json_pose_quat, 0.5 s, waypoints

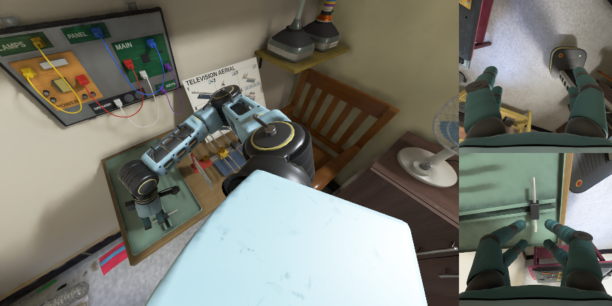R 385 -119 861, 13 16 -98, -79 62 0, 27, tips 18 -22 131, 19 22 131, -19 21 131, -19 -21 131. L 304 440 1111, 0 0 -100, 0 -100 0, 112, tips 19 66 131, 19 -66 131, -19 -66 131, -19 66 131. Base. Head -66 52. Camera 83 -68 1417, 25 -56 -79, -91 -41 0
{"right": {"position": [0.385, -0.119, 0.861], "rotation": [0.093, -0.435, 0.895, 0.044], "gripper": 0.027, "thumb": [0.018, -0.022, 0.131], "index": [0.019, 0.022, 0.131], "middle": [-0.019, 0.021, 0.131], "ring": [-0.019, -0.021, 0.131]}, "left": {"position": [0.304, 0.440, 1.111], "rotation": [0.001, 1.000, 0.000, -0.001], "gripper": 0.112, "thumb": [0.019, 0.066, 0.131], "index": [0.019, -0.066, 0.131], "middle": [-0.019, -0.066, 0.131], "ring": [-0.019, 0.066, 0.131]}, "base": [0.000, 0.000, 0.000], "head": [-1.153, 0.907]}

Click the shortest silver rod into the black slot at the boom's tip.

{"right": {"position": [0.384, -0.121, 0.824], "rotation": [0.095, -0.451, 0.886, 0.046], "ring": [-0.019, -0.022, 0.131]}, "left": {"position": [0.305, 0.440, 1.111], "rotation": [0.000, 1.000, 0.000, 0.000]}}
